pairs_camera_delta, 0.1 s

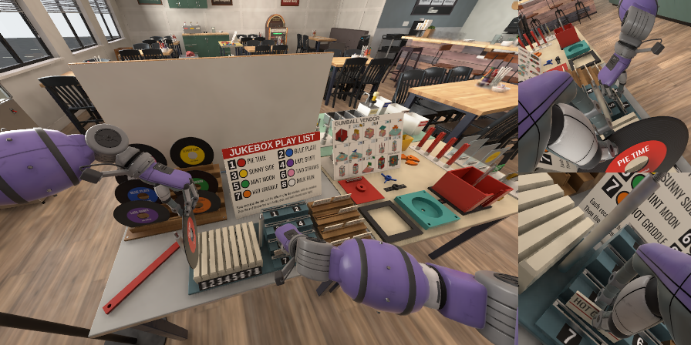R 86 249 566, 13 69 71, -36 -64 68, 0, tips 15 41 124, 21 55 125, 4 53 125, -13 51 122. L -194 101 450, 13 89 44, -98 17 -7, 0, tips 15 -40 124, 22 -53 125, 4 -51 125, -13 -50 122. Base. Head 6 42. Camera 641, 0 -74 -67

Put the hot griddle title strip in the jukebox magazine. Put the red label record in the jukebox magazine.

R: position x=+0 y=+1 z=+0 rotation rx=-0.1 ry=+0.0 rz=+0.0 thumb thumb_x=-1 thumb_y=+15 thumb_z=-6 index index_x=-1 index_y=-9 index_z=-3 middle middle_x=+0 middle_y=-3 middle_z=-2 ring ring_x=+1 ring_y=-2 ring_z=-1 | L: position x=+0 y=+13 z=+11 rotation rx=+0.1 ry=-0.1 rz=+0.0 thumb thumb_x=+1 thumb_y=-13 thumb_z=-5 index index_x=-1 index_y=+8 index_z=-3 middle middle_x=+0 middle_y=+3 middle_z=-1 ring ring_x=+1 ring_y=+1 ring_z=-1 | base forward=+0 left=+0 turn_left=+0.0 | head pan=-0.1 tilt=-0.1
